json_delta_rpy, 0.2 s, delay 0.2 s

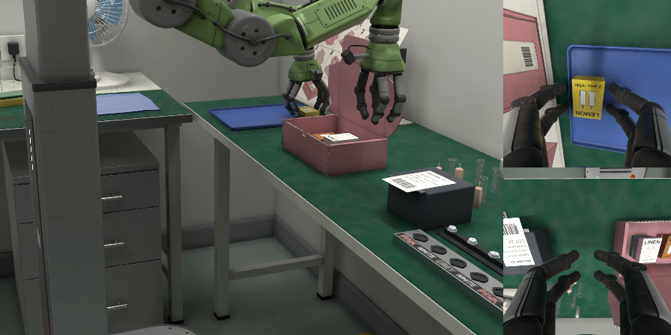R 496 -209 912, 0 0 -100, -2 100 0, 21, tips 19 -19 147, 18 18 146, -18 18 147, -18 -18 146. L 618 352 777, 13 4 -99, -99 0 -13, 62, tips 19 39 147, 18 -39 147, -18 -38 147, -18 39 147. Base. Camera -285 -1436 1281, 36 88 -32, 93 -37 2

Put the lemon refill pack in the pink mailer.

{"left": {"grip": 0.22, "thumb": {"thumb_x": 0.0, "thumb_y": -2.3, "thumb_z": -0.4}, "index": {"index_x": 0.0, "index_y": 3.3, "index_z": 0.0}, "middle": {"middle_x": 0.0, "middle_y": 3.3, "middle_z": 0.0}, "ring": {"ring_x": 0.0, "ring_y": -3.3, "ring_z": 0.0}}}
